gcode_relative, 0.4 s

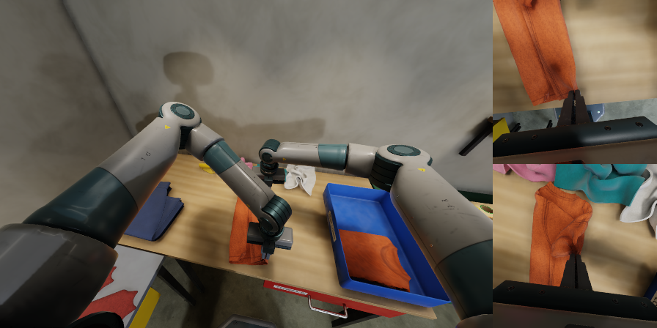R 615 6 72, 0 0 -100, 9 -100 0, 2. L 379 -15 55, 0 0 -100, 0 -100 0, 4. Base. Camera 140 14 676, 75 12 -65, 16 -99 0

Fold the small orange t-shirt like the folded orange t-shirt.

T1 G91 G1 X11.0 Y30.5 Z-8.5 A-4.3 B-0.1 C0.0 S1.1
T2 G91 G1 X0.3 Y-3.6 Z-12.2 A0.0 B0.0 C0.0 S5.2
